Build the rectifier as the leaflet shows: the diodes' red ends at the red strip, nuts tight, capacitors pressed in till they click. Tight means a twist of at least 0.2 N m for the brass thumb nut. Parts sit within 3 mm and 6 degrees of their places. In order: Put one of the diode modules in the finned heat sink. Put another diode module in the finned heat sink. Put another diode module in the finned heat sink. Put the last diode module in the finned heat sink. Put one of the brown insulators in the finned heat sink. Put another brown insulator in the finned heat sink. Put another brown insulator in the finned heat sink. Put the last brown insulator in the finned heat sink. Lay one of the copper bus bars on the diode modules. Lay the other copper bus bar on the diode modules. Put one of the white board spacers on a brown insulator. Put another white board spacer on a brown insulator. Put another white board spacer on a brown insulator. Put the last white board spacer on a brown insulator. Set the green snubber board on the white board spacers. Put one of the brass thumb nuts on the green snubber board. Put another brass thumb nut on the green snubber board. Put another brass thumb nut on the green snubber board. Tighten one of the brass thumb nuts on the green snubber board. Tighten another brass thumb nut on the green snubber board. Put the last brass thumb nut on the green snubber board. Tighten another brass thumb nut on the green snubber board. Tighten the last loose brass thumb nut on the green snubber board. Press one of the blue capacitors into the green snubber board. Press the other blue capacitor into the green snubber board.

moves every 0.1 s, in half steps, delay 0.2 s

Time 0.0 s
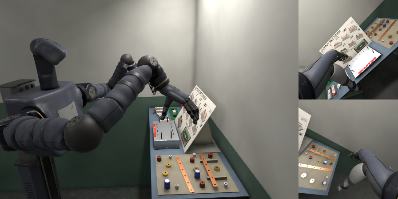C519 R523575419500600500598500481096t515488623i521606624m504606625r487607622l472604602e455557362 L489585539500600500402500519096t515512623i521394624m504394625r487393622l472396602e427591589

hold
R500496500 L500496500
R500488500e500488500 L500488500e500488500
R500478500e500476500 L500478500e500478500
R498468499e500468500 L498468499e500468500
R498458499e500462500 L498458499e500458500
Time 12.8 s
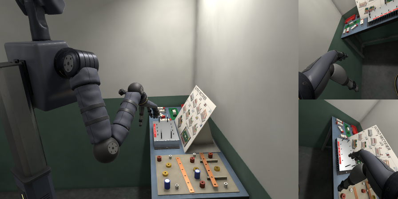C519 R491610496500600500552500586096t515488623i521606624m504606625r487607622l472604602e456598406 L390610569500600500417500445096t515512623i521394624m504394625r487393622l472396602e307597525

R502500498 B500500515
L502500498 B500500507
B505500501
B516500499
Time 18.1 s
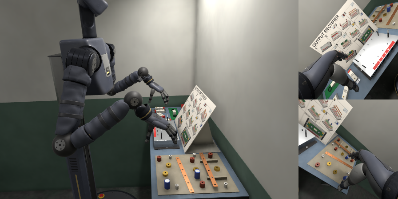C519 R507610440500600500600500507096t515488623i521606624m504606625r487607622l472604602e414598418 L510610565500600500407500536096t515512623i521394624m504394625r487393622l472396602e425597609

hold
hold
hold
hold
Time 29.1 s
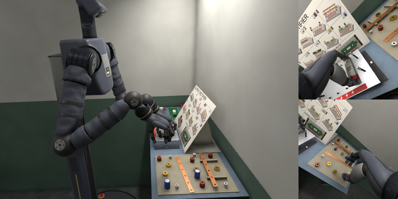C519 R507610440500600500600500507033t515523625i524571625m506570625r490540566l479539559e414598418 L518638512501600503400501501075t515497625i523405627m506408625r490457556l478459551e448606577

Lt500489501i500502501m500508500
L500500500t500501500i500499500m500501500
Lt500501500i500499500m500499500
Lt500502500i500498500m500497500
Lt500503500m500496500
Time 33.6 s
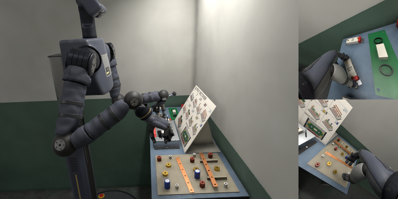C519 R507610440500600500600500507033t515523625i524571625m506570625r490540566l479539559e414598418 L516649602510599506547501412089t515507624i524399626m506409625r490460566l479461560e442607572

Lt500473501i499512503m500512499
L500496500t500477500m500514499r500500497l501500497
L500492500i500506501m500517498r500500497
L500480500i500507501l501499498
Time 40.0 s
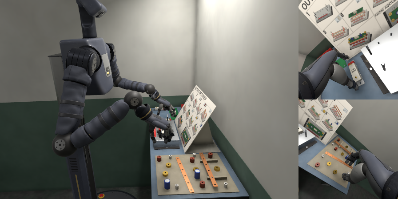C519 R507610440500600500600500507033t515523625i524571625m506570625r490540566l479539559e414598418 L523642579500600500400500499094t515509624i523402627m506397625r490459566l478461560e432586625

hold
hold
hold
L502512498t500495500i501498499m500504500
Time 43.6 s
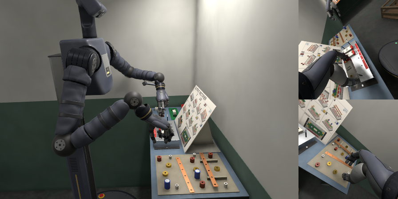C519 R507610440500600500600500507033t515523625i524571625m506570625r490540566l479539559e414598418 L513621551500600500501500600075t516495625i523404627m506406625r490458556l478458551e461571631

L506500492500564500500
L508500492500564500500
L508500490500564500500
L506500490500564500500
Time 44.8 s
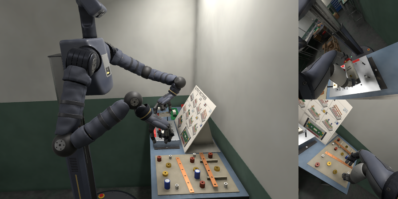C519 R507610440500600500600500507033t515523625i524571625m506570625r490540566l479539559e414598418 L517624545500600500599500512075t515495624i523404627m506406625r490457556l478458551e494566603

L500530500e505504488
L500518500
L500508500
hold
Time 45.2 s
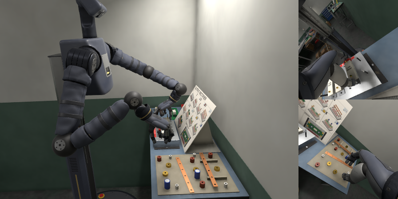C519 R507610440500600500600500507033t515523625i524571625m506570625r490540566l479539559e414598418 L518632545499600500600501501075t515495624i523404627m506406625r490457556l478458551e495566600

hold
L498500498500502500500
hold
L500498500
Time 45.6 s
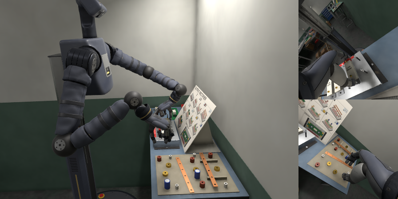C519 R507610440500600500600500507033t515523625i524571625m506570625r490540566l479539559e414598418 L518633545499600500600501500075t515495624i523404627m506406625r490457556l478458551e495566600

hold
hold
L504506502498498500500t501475498
L506512504496498498500
L504512504
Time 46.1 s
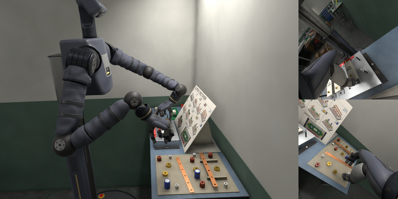C519 R507610440500600500600500507033t515523625i524571625m506570625r490540566l479539559e414598418 L518633545499600500600501501075t515495624i523404627m506406625r490457556l478458551e495567599

L500510502
L498510500
L500510500
L500508500
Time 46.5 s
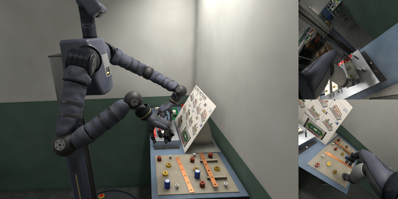C519 R507610440500600500600500507033t515523625i524571625m506570625r490540566l479539559e414598418 L518636546500600498600500501075t515495624i523404627m506406625r490457556l478458551e495567600

L500506500
L500504500
hold
hold
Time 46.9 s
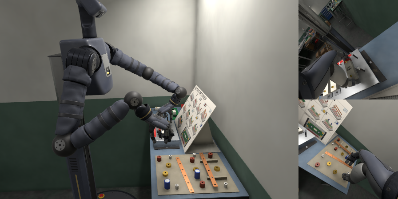C519 R507610440500600500600500507033t515523625i524571625m506570625r490540566l479539559e414598418 L519638546500600498600500501075t515495624i523404627m506406625r490457556l478458551e495568599

Lt501481499i500504501m499513499
L500498500t500494500i500501500m500505500
Lt500501500i500499500m500499500
Lt500502500i500498500m500498500
Lt500503500i500497499m500497500
L500496500t500503500m500496500
L500482500t500512499i500495498m500493500r500502504l500502503
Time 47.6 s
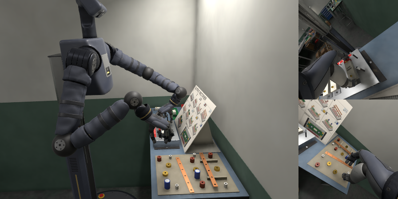C519 R507610440500600500600500507033t515523625i524571625m506570625r490540566l479539559e414598418 L519637546500600498600500501080t515498624i524402627m506403625r490457556l478458551e495568599

L500468506i500492497m500495500r500501504l501503505
L498464536504500500500t500507500i500491497m500498500r500502507l501502506
L497470568508502502500
L496488600510504502500r500500503l500500504
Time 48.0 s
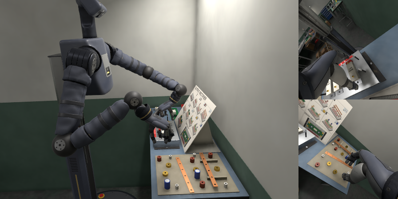C519 R507610440500600500600500507033t515523625i524571625m506570625r490540566l479539559e414598418 L518632549501600500600499501096t515510624i523400626m506397625r490459560l478461555e494566603

L497506618512504501500i501496499r500500502l500500502
L496514624514504501500i501499500r500500502e471476557
L496516624514504501500l501500501e472476553
L496518624514504499500r500500502e470480549
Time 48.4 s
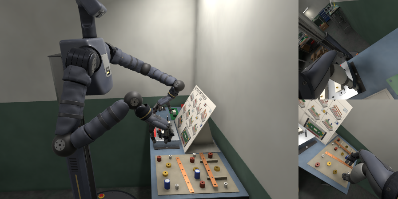C519 R507610440500600500600500507033t515523625i524571625m506570625r490540566l479539559e414598418 L518631570500600507600500498096t515509624i523397625m506397625r490459564l478461559e490563612

L494518624516504499500e470482543
L494518624516504499500
L496518624514506499500
L496518624514506501500
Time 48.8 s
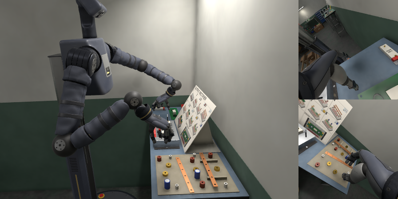C519 R507610440500600500600500507033t515523625i524571625m506570625r490540566l479539559e414598418 L517635598501598518600500495096t515509624i524397625m506397625r490459566l479461560e483558623

L497518620514504499500
L495518606512504499500
L496518590510502498500
L497516560508502498500
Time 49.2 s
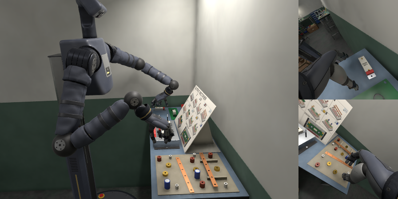C519 R507610440500600500600500507033t515523625i524571625m506570625r490540566l479539559e414598418 L516639629502596528600500491096t515509624i524397625m506397625r490459566l479461560e477555630

L499512532
L501508514
L500504506502500500500
hold
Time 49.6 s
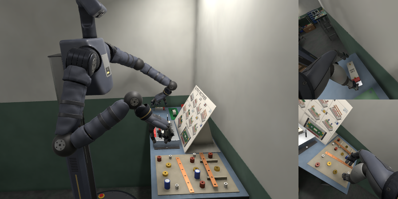C519 R507610440500600500600500507033t515523625i524571625m506570625r490540566l479539559e414598418 L516642638503595532600500490096t515509624i524397625m506397625r490459566l479461560e476556631

L500500500
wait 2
L500512500t500494500i500504500m500505500
L502526500
L500530500t500495500i500504500m500505500
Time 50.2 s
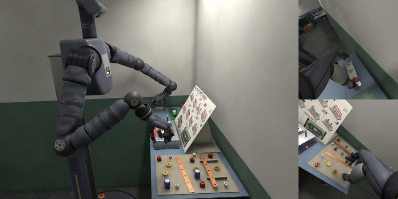C519 R507610440500600500600500507033t515523625i524571625m506570625r490540566l479539559e414598418 L516643639503595532600500490096t515509624i524397625m506397625r490459566l479461560e476556631

L500526500t500495500i500504500m500505500
L500514500t500494500i500504500m500505500
Lt500494500i500504500m500505500
Lt500494500i500504500m500505500
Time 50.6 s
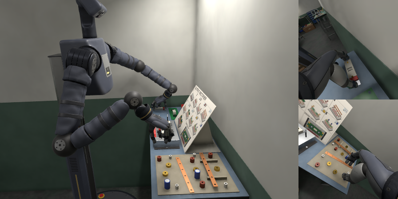C519 R507610440500600500600500507033t515523625i524571625m506570625r490540566l479539559e414598418 L516649639503595532600500491081t515501624i524404626m506405625r490459566l479461560e477560627

Lt500499500i500501500m501500500
Lt500489501i500503501m500504500r500500499l500500499
Lt501478500i499508501m500509500r500500497l500500497
L500496500t501471498i499513501m499514499
L500492502r500500497l501500497
L500480500i499514501m500515499r500500497l501499498e500482510
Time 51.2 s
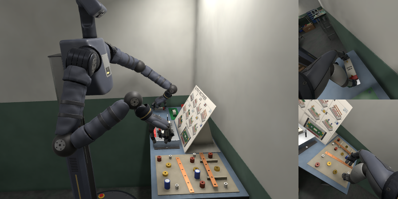C519 R507610440500600500600500507033t515523625i524571625m506570625r490540566l479539559e414598418 L516649639503595532600500490075t515496625i524406626m506406625r490460564l479461557e477559628

L498468494500498500500l501499498
L490462463500490500500r500500497l500500498
L477462427500480500500
L470470401500472500500r500499497l500500498
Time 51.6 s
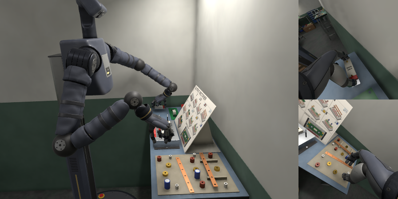C519 R507610440500600500600500507033t515523625i524571625m506570625r490540566l479539559e414598418 L515643635502595532600500494074t515496625i523406626m506406625r490460561l479460555e476556630

L465478384500466500500
L464480376500464500500
L464480374500464502500r500499498l500499498e507512488
L464482374498464502500e509514484
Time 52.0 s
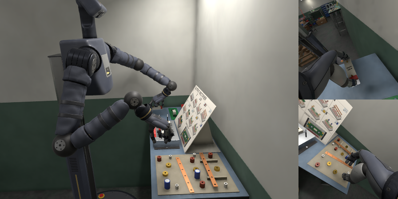C519 R507610440500600500600500507033t515523625i524571625m506570625r490540566l479539559e414598418 L509638614496595532599499514074t515496625i523407626m506407625r490459558l479460553e476556631

L464482374498464500500e507518484
L461482376500464500500r499499499l500499500e509520482
L463482376500464500500
L463482376498464500500
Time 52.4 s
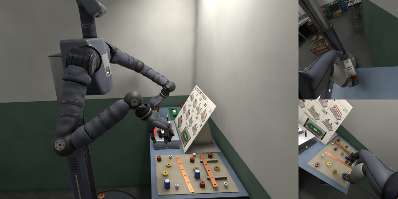C519 R507610440500600500600500507033t515523625i524571625m506570625r490540566l479539559e414598418 L499633584487594530590499543074t515496625i523407626m506407625r490458556l478459551e478561627

L464482374498460502500
L470482377498452502500
L479484383498444500500
L490486403498438500500e492514496
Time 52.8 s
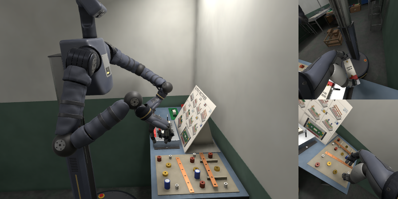C519 R507610440500600500600500507033t515523625i524571625m506570625r490540566l479539559e414598418 L491629556478594524573499568074t515496625i523407626m506407625r490457556l478458551e479567621

L501488430498434500500e484506509
L514494457498432500500e473500523
L525498477498432500500
L530498491498434498500
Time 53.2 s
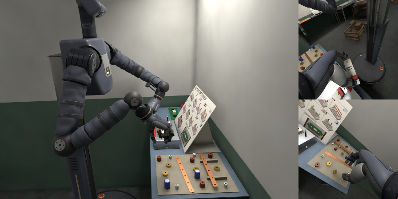C519 R507610440500600500600500507033t515523625i524571625m506570625r490540566l479539559e414598418 L490627541470594513539499592074t515496625i523407626m506407625r489457556l478458551e478569621

L532498495498434498500
L534500498500434500500
L532500499500434500500
L530498497500434498500
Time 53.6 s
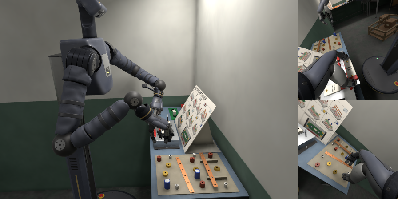C519 R507610440500600500600500507033t515523625i524571625m506570625r490540566l479539559e414598418 L497627538468595497489500599074t515496625i523407626m506407625r489457556l478458551e470567627

L532498497500434498500
L530498497498434498500
L530498497498434498500
L530500497500434500500
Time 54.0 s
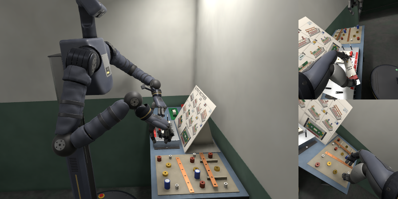C519 R507610440500600500600500507033t515523625i524571625m506570625r490540566l479539559e414598418 L505626537475595480437500578074t515496625i523407626m506407625r489457556l478458551e462567633

L528500495500434500500
L528500495500434500500
L530500495500436500500
L528508497502442498500
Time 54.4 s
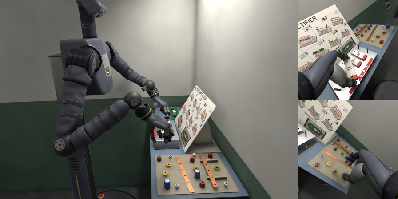C519 R507610440500600500600500507033t515523625i524571625m506570625r490540566l479539559e414598418 L512626536488594470407500538074t515496625i523407626m506407625r489457556l478458551e454576629

L522518497502450498500
L512524497502468500500
L506526498502484500500
L502520500
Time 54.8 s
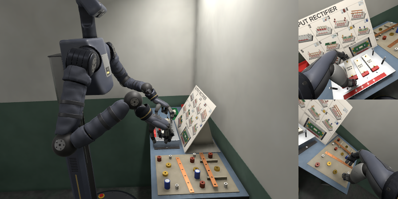C519 R507610440500600500600500507033t515523625i524571625m506570625r490540566l479539559e414598418 L517630535499595467400500503074t515496625i523407626m506407625r489457556l478458551e449587620

L500510500500496500500
L500504500500498500500
hold
hold
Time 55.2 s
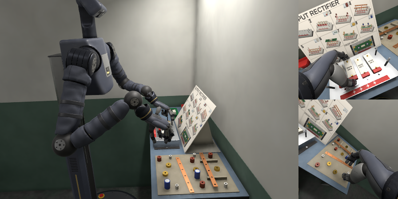C519 R507610440500600500600500507033t515523625i524571625m506570625r490540566l479539559e414598418 L518633535501595468400500499074t515496625i523407626m506407625r489457556l478458551e448589619

L500498500
R502500498 L500500500
R512504493500504500500 L498506500
R529512485500508500500 L496514500502500498500
R549528474500514500500 L498514500
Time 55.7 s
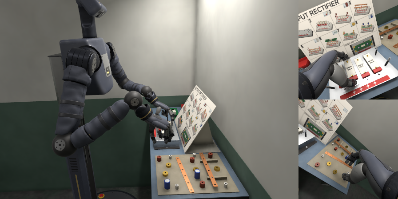C519 R508610439500600500600500505033t515523625i524571625m506570625r490540566l479539559e415598418 L518633535501595468400500499074t515496625i523407626m506407625r489457556l478458551e448589618

R568546465500520500500 L500510500500500500500
R582560458500522500500 L502508500
R590568452500524500500 L500510500e504498502
R592572450498526498500 L500508500
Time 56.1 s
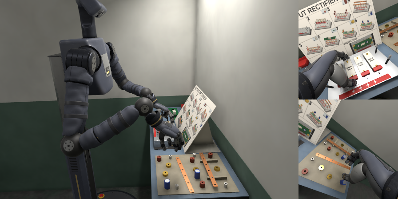C519 R522620432499600501600501492033t515523625i524571625m506570625r490540566l479539559e425600421 L517636535501595468400501499074t515496625i523407626m506407625r489457556l478458551e447590618

R590570450498526498500 L500506500
R578564457498524498500 L500504500
R566556465498520498500
R543542478498512498500 Lt502473498i500513500m499514499
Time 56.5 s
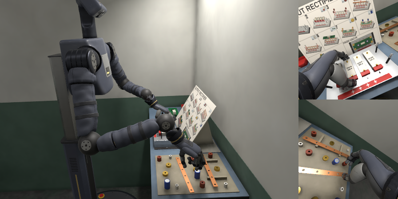C519 R539634423499600500597501475033t515523625i524571625m506570625r490540566l479539559e436602425 L517638535501595468400501499074t515496625i523407626m506407625r489457556l478458551e447589618

R523526487498506498500
R510514494500504498500 L498500500
R504506496
hold
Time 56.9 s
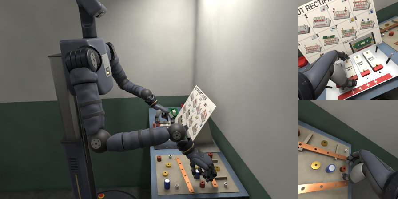C519 R548642418500600500594500467033t515523625i524571625m506570625r490540566l479539559e445602429 L518638535501595468400501499074t515496625i524407626m506407625r489457556l478458551e448589618

hold
R500500500
hold
Lt501480499i500510501m500511499
Lt500493500i500503500m500504500
Lt500501500i500499500m500499500
L500498500t500502500i500498500m500498500
Lt500503500i500497500m500497500
Lt500503500i500496500m500496500
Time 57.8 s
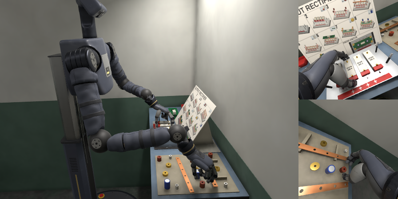C519 R548642418500600500594500467033t515523625i524571625m506570625r490540566l479539559e445602429 L517638535501595468400501499079t516499624i524404625m506405625r489457556l478458551e447589618

L500498500t500509500i500495500m500493500r500500503l501502503
L500488500m500496500r500501504l500501503
L500476500r500502507l501502505
L500472500r500501504l500501503
L500476500t499500500r500499503
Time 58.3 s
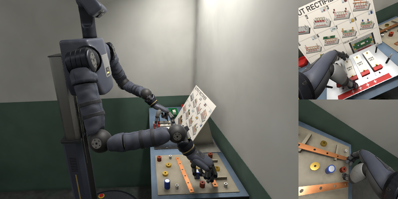C519 R548642418500600500594500467033t515523625i524571625m506570625r490540566l479539559e445602429 L517636535501595468400501499094t516508624i524399625m506399626r490458559l478459554e448589618

L500486502r500500502l500500502
Lr500500502
hold
Lr500500501l501500501
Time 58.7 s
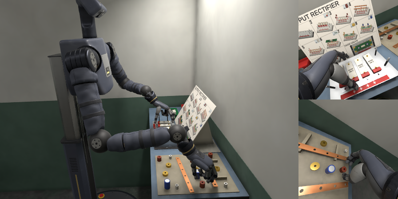C519 R548642418500600500594500467033t515523625i524571625m506570625r490540566l479539559e445602429 L517632535501595468400501499094t515508624i524399625m506399625r490458563l478460557e449588619

Lr500501501l501500501
L500498498e479518483
Lr500501501l500500501e456536464
Le446542454
Le444542447
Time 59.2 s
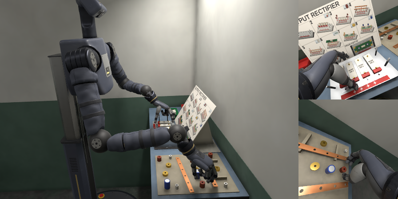C519 R548642418500600500594500467033t515523625i524571625m506570625r490540566l479539559e445602429 L518631535501595468400501499094t515508624i524399625m506399625r490460565l479461559e447590618

Le447540442
Le447536434
Le449532428
Le451528422
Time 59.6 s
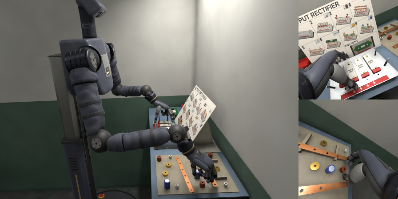C519 R548642418500600500594500467033t515523625i524571625m506570625r490540566l479539559e445602429 L517631535501595468400501500094t515508624i524399625m506399625r490460566l478461559e435599606

Le456524416
L500500500e462518418
Le476510447
hold
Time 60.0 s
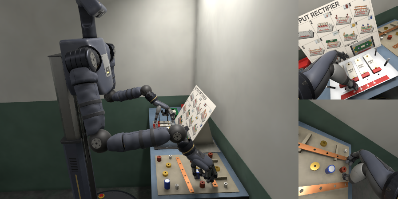C519 R548642418500600500594500467033t515523625i524571625m506570625r490540566l479539559e445602429 L517631535501595468400501500094t515508624i524399625m506399625r490460566l478461559e422606585

hold
R500512502t500503500m500499501 L499496518502500500500
R500526500t500506500i500497501m500496501 L496492540504500500500
R500530500t500506499m500495500 L495496568508500500500
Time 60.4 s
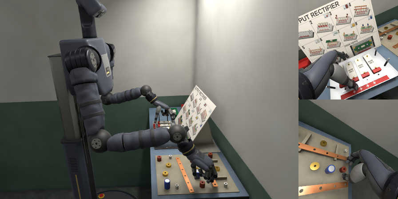C519 R548642418500600500594500467033t515523625i524571625m506570625r490540566l479539559e445602429 L517631535501595468400501499094t515508624i524399625m506399625r490460566l478461559e421606582

R500524502t500506499i500496500m500494499 L496502594510500500500
R500512502t500505500i500494500m500494500 L509508615512500501500
R498504502i500494500m500495500 L524510625514500501500
Rt500503500i500494500m500495500 L538510626516500501500
